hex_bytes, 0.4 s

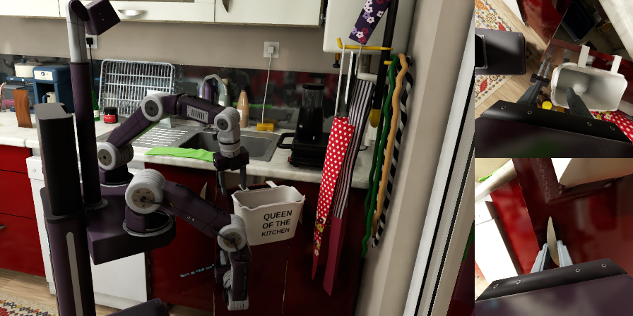R -15 832 1238, -18 0 98, 98 0 18, 19. L 6 509 1158, 11 97 21, 93 -17 33, 61. Camera 1412, 1 32 95, 100 -4 0

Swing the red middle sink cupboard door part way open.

8017F97F280080080094F8018039CC800800800722
